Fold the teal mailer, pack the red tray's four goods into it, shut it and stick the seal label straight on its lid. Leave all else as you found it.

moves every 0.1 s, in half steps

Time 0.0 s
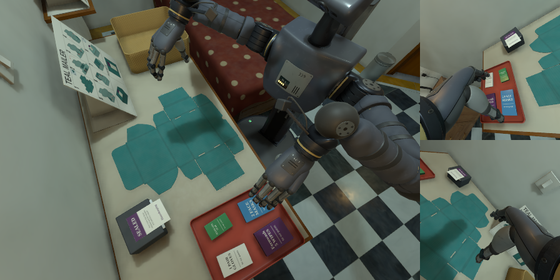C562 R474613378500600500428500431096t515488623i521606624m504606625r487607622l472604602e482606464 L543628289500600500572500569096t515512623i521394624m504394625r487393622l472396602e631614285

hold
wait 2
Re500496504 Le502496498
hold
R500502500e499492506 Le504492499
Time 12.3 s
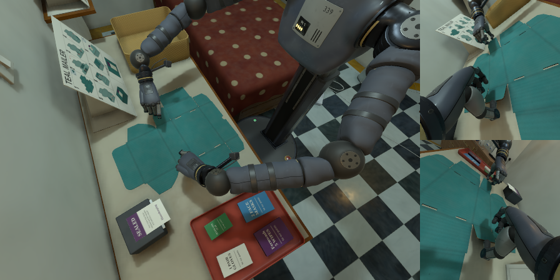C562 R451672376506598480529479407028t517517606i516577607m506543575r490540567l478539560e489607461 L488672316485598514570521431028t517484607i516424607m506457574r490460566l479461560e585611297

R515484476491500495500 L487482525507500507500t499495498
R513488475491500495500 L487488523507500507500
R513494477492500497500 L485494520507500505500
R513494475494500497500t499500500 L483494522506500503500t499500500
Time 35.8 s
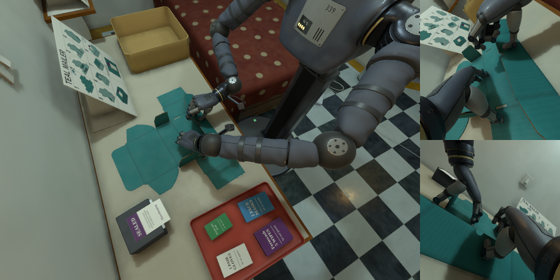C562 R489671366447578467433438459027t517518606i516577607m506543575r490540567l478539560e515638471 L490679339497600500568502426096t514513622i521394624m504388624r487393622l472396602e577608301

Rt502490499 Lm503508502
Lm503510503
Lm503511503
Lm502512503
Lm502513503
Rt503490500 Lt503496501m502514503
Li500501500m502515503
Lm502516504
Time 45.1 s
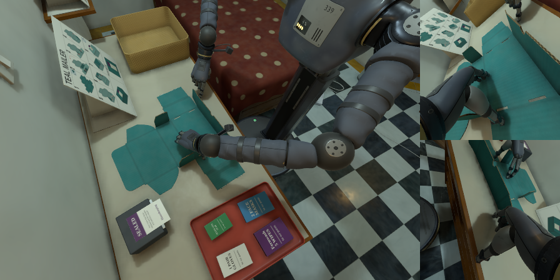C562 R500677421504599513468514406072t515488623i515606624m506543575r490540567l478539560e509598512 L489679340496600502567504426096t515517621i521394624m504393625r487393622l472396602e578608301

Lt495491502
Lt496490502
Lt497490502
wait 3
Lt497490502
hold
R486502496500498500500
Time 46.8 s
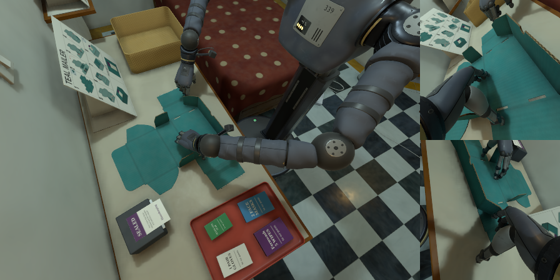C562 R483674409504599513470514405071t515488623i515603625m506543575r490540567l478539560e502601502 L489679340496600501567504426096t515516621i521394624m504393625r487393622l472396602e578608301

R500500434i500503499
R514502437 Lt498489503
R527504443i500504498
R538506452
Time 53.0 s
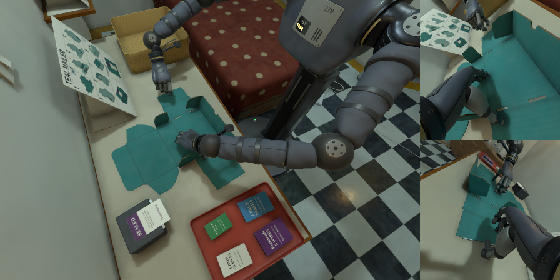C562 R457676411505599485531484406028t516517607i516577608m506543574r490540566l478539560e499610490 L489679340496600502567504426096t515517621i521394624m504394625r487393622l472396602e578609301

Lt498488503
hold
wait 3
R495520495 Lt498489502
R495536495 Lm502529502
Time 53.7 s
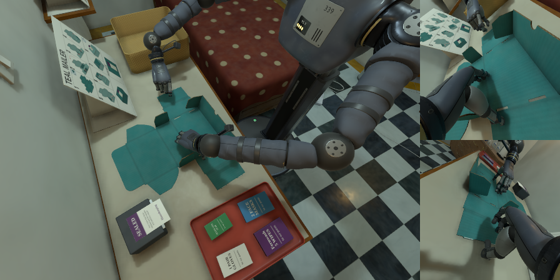C562 R458678411505599485531484406028t516517607i516577608m506543574r490540566l478539560e499610490 L489679340496600502567504426096t515516621i521394624m504393625r487393622l472396602e578609301

R497540494e499510488 Lt498490502
R497532494
R497520490 L515556490
R502510484 L515556492
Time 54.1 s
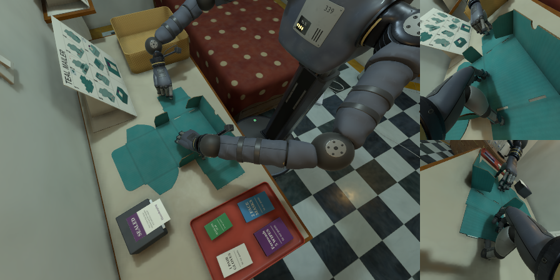C562 R458683411504599485531485406028t516517606i516577608m506543574r490540566l478539560e499612488 L489679340496600501567504426096t515516621i521394624m504393625r487393622l472396602e577608301

R504510480 L513556494t498491501
R504508480
R504500480
R504492482 Lt498490502
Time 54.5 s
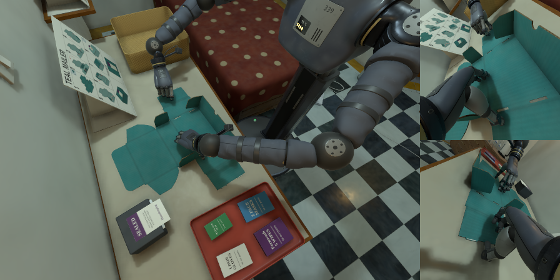C562 R459682410504599486531485406031t515514608i516577608m506543574r490540566l478539560e499612488 L489679340495600502567504426096t515516621i521394624m505395625r487393622l472396602e577609301

R504484482t502503499 Lm500528502
R504478480t502504498 Lt498489503m500527502
R505478478496500498500t502505497 Lm500526502
R507480477t502506497 L515556490
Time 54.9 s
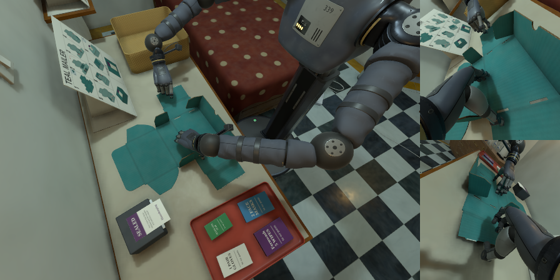C562 R459677409504599485531484406031t515514608i516577608m506543574r490540566l478539560e499610489 L489679340495600502567505426096t514517621i521394624m504396625r487393622l472396602e577609301

R507482477495500495500t502506497 Lt499488503m501525502
R509482475493500495500t502506497 Lm501524503
R511484473493500495500 Lm501523503
R512486471493500495500t501505497 Lt500489503
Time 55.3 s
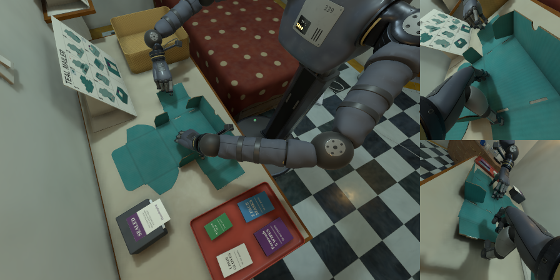C562 R460671407506598480531480407028t516518606i516577608m506543574r490540566l478539560e499609491 L489679340495600502567505426096t514516621i521394624m504396626r487393622l472396602e577609301

R512490469493498495500 Lm501523502
R512494471493498495500t501503498 Lm502522502
R512496471493500495500
R509498473493500495500t500499500 Lt500490502m502521503
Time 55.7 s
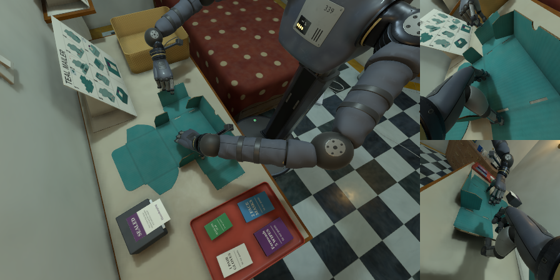C562 R463667404508597475531474408024t517522604i516577608m506543574r490540566l478539560e499609491 L489679340495600502567505426096t514516621i521394624m504396625r487393622l472396602e577609301

Lt500490502
R500510486t499497501 Lt500491502m501520503
Rt499496501 Lt500492501
R497512492 Lt500493501
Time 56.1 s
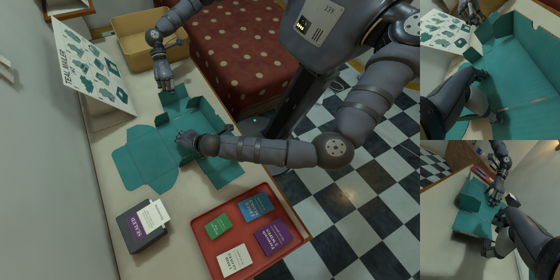C562 R463666403508596474531473409026t517519606i516577608m506543574r490540566l478539560e499609491 L489679340495600501567504426096t514515621i521394624m504395626r487393622l472396602e577609301

R487516506t499497501
R475520521 Lt500492502m501520502
R470528527t500498500e502500500
R472534527t500499500
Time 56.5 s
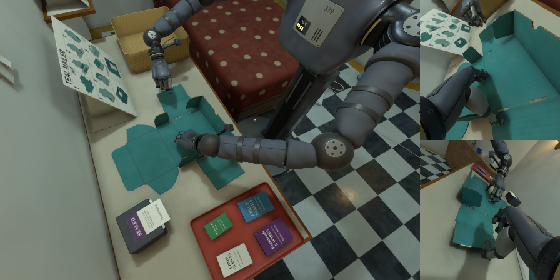C562 R459670408509596474531473409029t516516607i516577608m506543574r490540566l478539560e499610491 L489679340495600502567504426096t514515621i521394624m504395625r487393622l472396602e577608301

R479546520t500501500
R487554508t500501500 Lm501519503
R492550499 Lm501518503
R495538495
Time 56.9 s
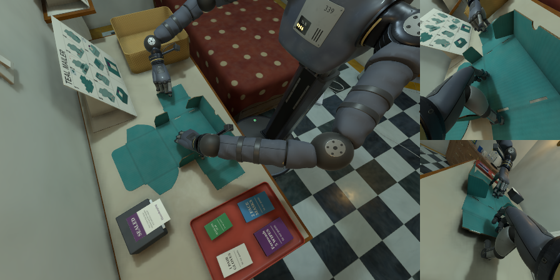C562 R458679410509596474531472409028t516517607i516577608m506543574r490540566l478539560e500613488 L489679340495600502567504426096t514515621i521394624m504395626r487393622l472396602e577608301

R495524495 Lt500492501
hold
Lt500493501m500517502
hold
hold
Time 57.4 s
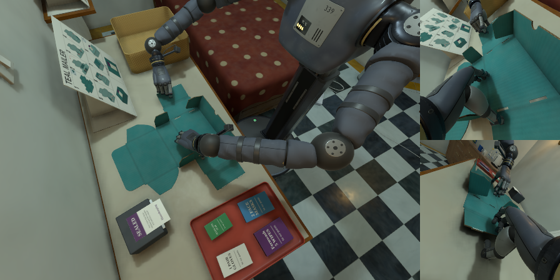C562 R458681410509596474531473409028t516517607i516577608m506543574r490540566l478539560e500615487 L489679340496600501567504426096t514515621i521394624m504394625r487393622l472396602e577608301

Lm500517503
Lt500492502
R494506497
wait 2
R493506495 Lt501492502
Lm500516504
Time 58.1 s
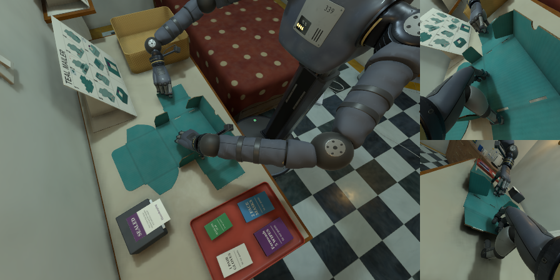C562 R458681410509596474531473409028t516517607i516577608m506543574r490540566l478539560e500615487 L489679340496600501567504425096t514515621i521394624m504394625r487393622l472396602e577608301

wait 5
Lm500515503
hold
Lt501493501
hold
Lt502494501
hold
hold
hold
hold
Lm500515502
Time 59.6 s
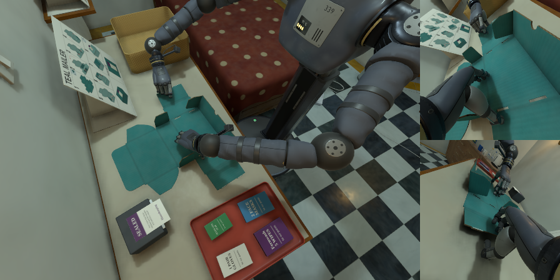C562 R458681410508596474531473409028t516517607i516577608m506543574r490540566l478539560e500615487 L489679340496600501566504425096t515514621i521394624m504394626r487393622l472396602e577608301

hold
Lm500514502
Lt502493502
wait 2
Lm501514504
R497506496
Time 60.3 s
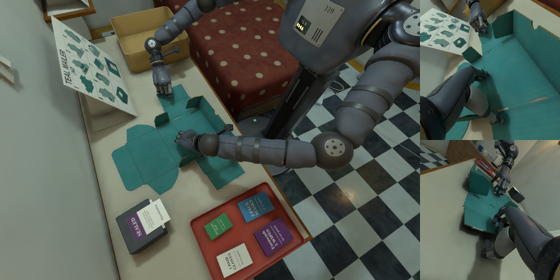C562 R458681410509596474531473409028t516517607i516577608m506543574r490540566l478539560e500615487 L489679340496600501566503425096t515515621i521394624m504394625r487393622l472396602e577608301

R501506488
R507506479
R507504473 Lm500513503
R507502475
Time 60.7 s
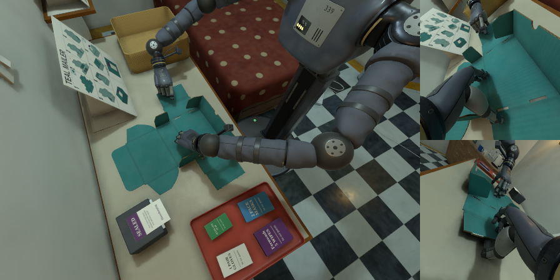C562 R460681407509596474531473409028t516517607i516577608m506543574r490540566l478539560e500615487 L489679340496600501567504425096t515514622i521394624m505394625r487393622l472396602e577608301

R507488477498502500500 Lt502494501
R507470477496502498500
R505458478494500497500e494480513
R505454476492500497500
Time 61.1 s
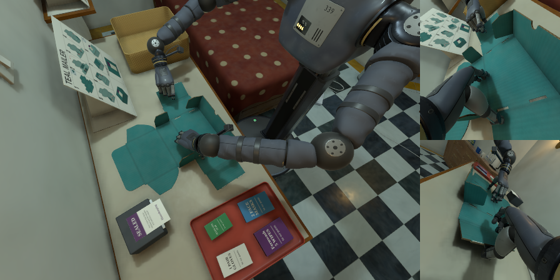C562 R463675403509595471530470409028t516517607i516577608m506543574r490540566l478539560e500613489 L489679340496600501566504425096t515514621i521394624m504394625r487393622l472396602e577608301

R507454477493500495500
R509454475491500495500
R509456473487500494500
R510458471485500494500t500500499 Lm499513504
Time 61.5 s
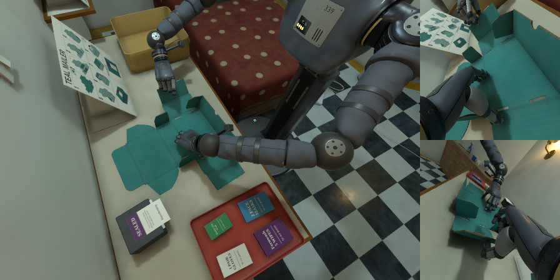C562 R466664398511593464529462412028t516517607i516577608m506543574r490540566l478539560e500611492 L489679340496600501566504425096t515514621i521394624m504394625r487393622l472396602e577608301

R512464465485498494500
R515468462487500494500
R517472458487500494500
R517476458487500494500
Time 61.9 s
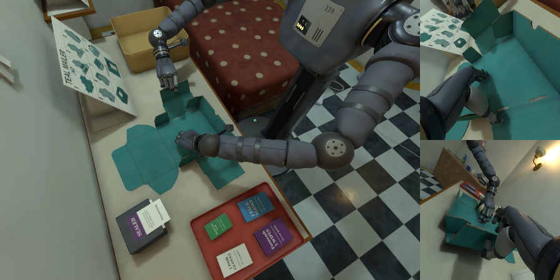C562 R470655391514588454528452417028t516517606i516577608m506543574r490540566l478539560e501612492 L489679340496600501566504425096t515514621i521394624m504394626r487393622l472396602e577608301

R518478456487500494500e499508492
R520480454487500494500e499508490
R520484452487500494500e502514486
R522490450487500494500t501500500e504518484 Lm500513503
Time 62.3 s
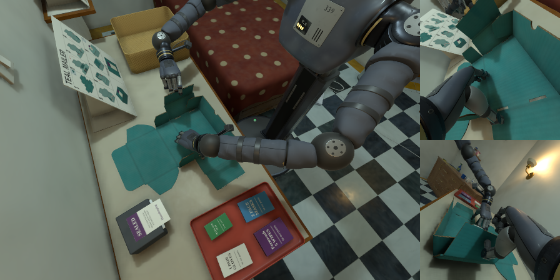C562 R476650382517582446526443422028t516517606i516577608m506543574r490540566l478539560e501614489 L489679340496600501566504425096t515514621i521394624m504394626r487393622l472396602e577608301

R518496456489500495500
R515500464491500495500
R505502476
hold
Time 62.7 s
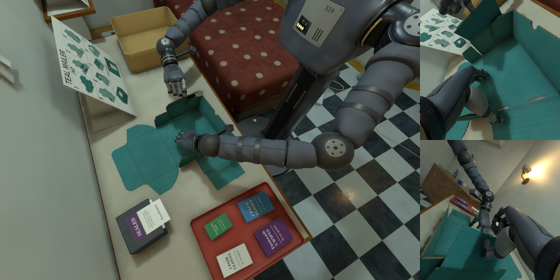C562 R481648375520578440524437426028t517517606i516577608m506543574r490540566l478539560e502618487 L489679340496600501566504425096t515514621i521394624m504394626r487393622l472396602e577608301

Lt503494501m499513502
hold
Rt499499500
hold
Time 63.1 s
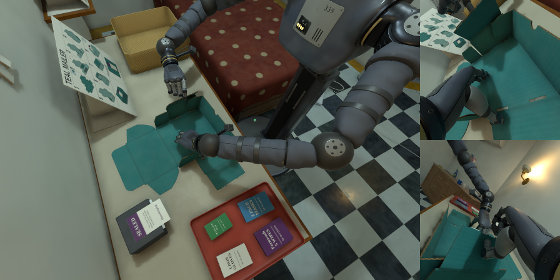C562 R481648375520578440524437426028t516517607i516577608m506543574r490540566l478539560e502618487 L489679340496600501566503425096t515514621i521394624m504394625r487393622l472396602e577608301

Lt503494502
Lm500513503
hold
R491508493 Lm500512504
hold
Lm500511504
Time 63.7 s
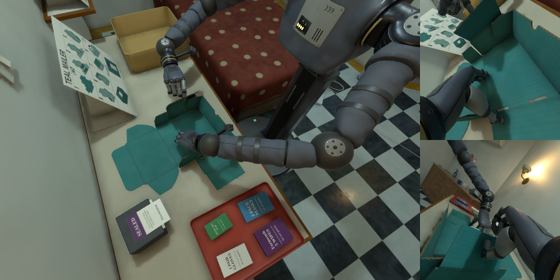C562 R480648375520578440524437426029t516517607i516577608m506543574r490540566l478539560e502618486 L489679340496600501566504425096t515514622i521394624m504394625r487393622l472396602e577608301

Rt500500499
hold
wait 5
R480500518508500501500
R465494542516500504500t501499500
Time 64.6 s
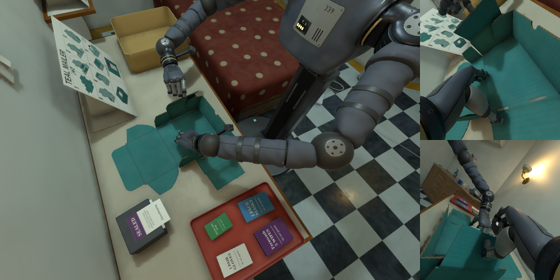C562 R479648376519579442525439425028t516517606i516577608m506543574r490540566l478539560e501617487 L489679340496600501566504425096t515514622i521394624m504394625r487393622l472396602e577608301

R452492559521500507500 Lt503494501m500511503
R448496564527500507500
R448502564529500508500e485448524
R457506553531500508500t499498502i499503501 L515552494
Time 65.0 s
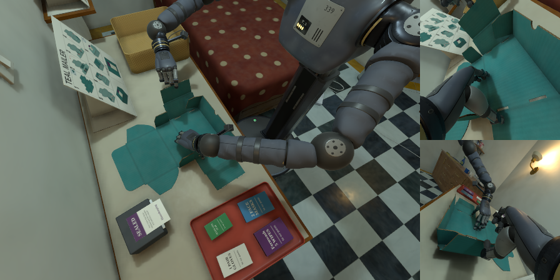C562 R470646391514589457528455415029t517517607i516577608m506543574r490540566l478539560e499607493 L489679340496600501566503425096t515514622i521394624m504393625r487393622l472396602e577608301

R479502524527498507500 L519530496
R505496491525496507500t498497503i499503503 L520500499
R528490467529494510500t499495507i499505508 L522462501t504497501e513464473
R543482459535494512500t500496504i500504506 L524422503499498496500t501501501m502511502e512444465
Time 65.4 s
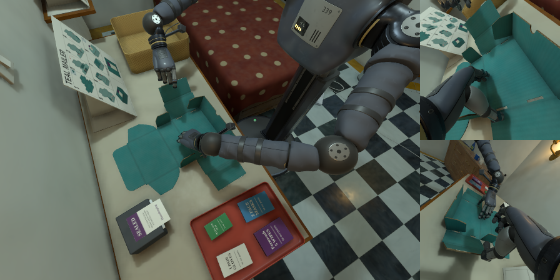C562 R470646392509597476532475409035t515513611i515581612m506543574r490540566l478539560e495601492 L492676339499600501566501425096t517509623i521394624m504402628r487393622l472396602e579605298

R550484456534494514500t500494509i500506512 L524400505498496498500t498503500m500496498
R550494452531494512500t500495507i500503505 L532406506498492498500t498503500m500491497
R545510449521496509500t500492509i501505507 L552430500499482496500t498502500m500491498
R539518446511498505500t501496505i500502503 L575456493499472494500m500494499
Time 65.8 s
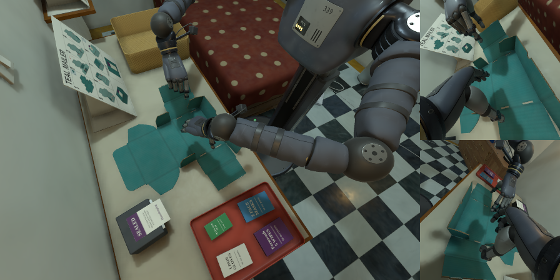C562 R480645383501600498537498407046t515505621i515588623m506543574r490540566l478539560e490597481 L500657340500600499572499430096t516512623i521394624m504396626r487393622l472396602e586593290

R537524446t501494503i500508503 L594478492497466492500
R535526448t501499501i500502501 L600488490497462492500
R532536454t501492501i500508500 L600494490497462492500
R527544459t499496500i500502500 L596494490497462492500
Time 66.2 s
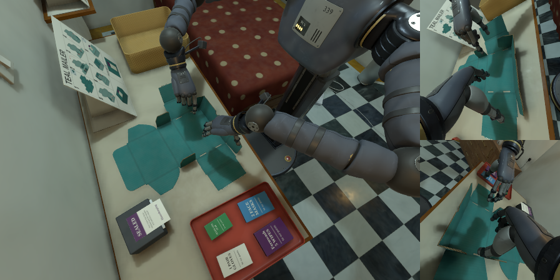C562 R487651372500600500538500407055t516500625i515595626m506543574r490540566l478539560e489601471 L521653338506600498587494452096t515512623i521394624m504393625r487393622l472396602e602588282

R520554468t499492499i500507499 L596496490497462492500e573488483
R513560479500500500500t499495499e505522478 L598496492497460492500
R507560491t499494499i500506499 L595504502497464492500
R502554496t500498500i500501500 L587516513497470492500
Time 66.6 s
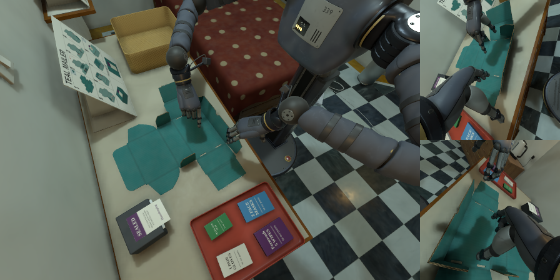C562 R490662367500600501538500407067t515492624i515603625m506543574r490540566l478539560e490606466 L541653337511599498597489478096t515512623i521394624m504393625r487393622l472396602e618587279

R500548500t500497499i500502499 L560536524499480494500
R500540500t500499500i500501500 L529552530
R500532498t500497499i500503499 L509552523
R500524498t500498500 L503540510
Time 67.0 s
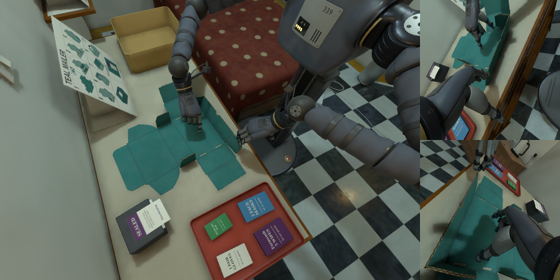C562 R490671367500600500538500407070t515489623i515605624m506543574r490540566l478539560e491610465 L550661342514599498598486487096t515512623i521394624m504394625r487393622l472396602e620594280

R500514500 L502522502
hold
hold
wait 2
Lm500498499
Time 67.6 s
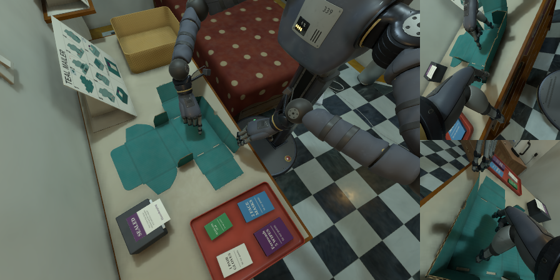C562 R490673367500600500538500407072t515488623i515605624m506543574r490540566l478539560e492611465 L550664342514599498598486487096t515512623i521394624m504395626r487393622l472396602e620595280

R502496502
R506494503 Lm500497499
R504496502 L500502500
R502498502 Lm500498500
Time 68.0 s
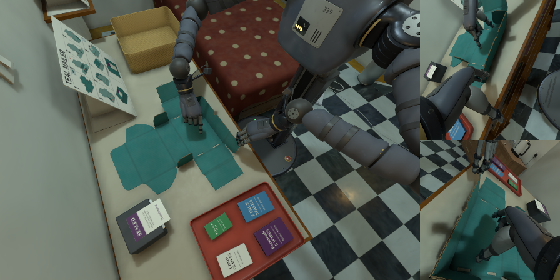C562 R491672367500600500538500407072t515488623i515605624m506543574r490540566l478539560e492611465 L550664342514599498598486487096t515512623i521394624m504393625r487393622l472396602e620595280

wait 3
Lm500499501
hold
hold
Ri501500500m500500501
Ri502500500m499501513r500500503l501499501
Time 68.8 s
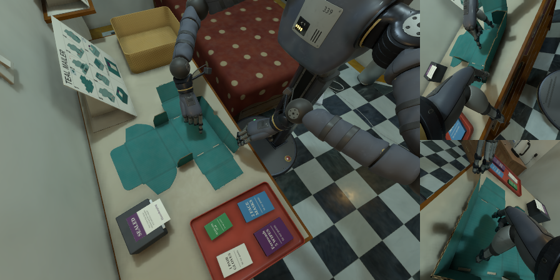C562 R491672367500600500538500407072t515488623i515605624m506543575r490540566l478539560e492611466 L550664342514599498598486487096t515512623i521394624m504394626r487393622l472396602e620595280

Ri504500500m498512534r499503528l501498516
Ri505501500m498542546r497530552l499512540 Lm500498499
Rm499555534r496557549l493546545
Rm500544515r498557526l492565524
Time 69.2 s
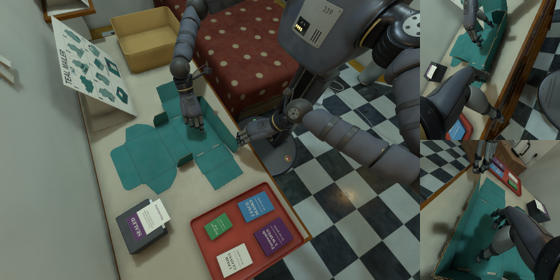C562 R491672367500600500538500407091t515488623i520606624m504580623r487567618l477552601e492611466 L550664342514599498598486487096t515512623i521394624m504392625r487393622l472396602e620595280

Rm500526502r500537504l495548503 Lm500501500
Rr501517498l499524493
Rm500506500
Rl500504498
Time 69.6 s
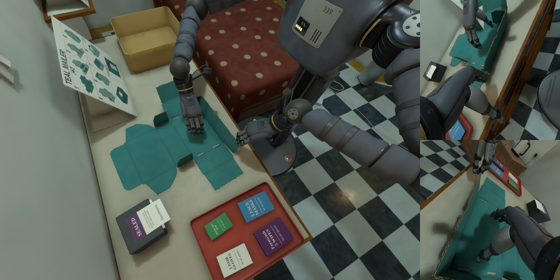C562 R491672367500600500538500407096t515488623i521606624m504606625r487606622l472603603e492611466 L550664342514599498598486487096t515512623i521394624m504393625r487393622l472396602e620595280

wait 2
Li499500500m500506500r500501500
Li497500500m500529496r500518501l501506503
Li496501500m501553477r501549490l503533507
Li495501500m502552460r502562461l507559489
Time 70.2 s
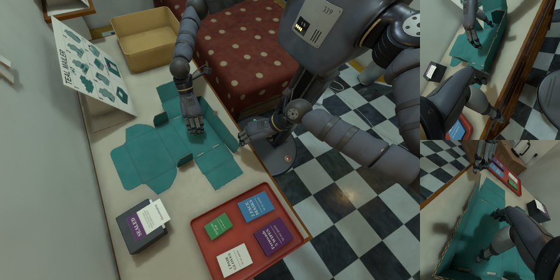C562 R491672367500600500538500407096t515488623i521606624m504606625r487606622l472604602e492611466 L550664342514599498598486487087t515512623i518394624m505426619r487416622l473407607e620595280

Lm502531456r502543449l507556460
Lm501510472r501516462l503530455
Lm500501489r501502484l501505470
Lm500500497
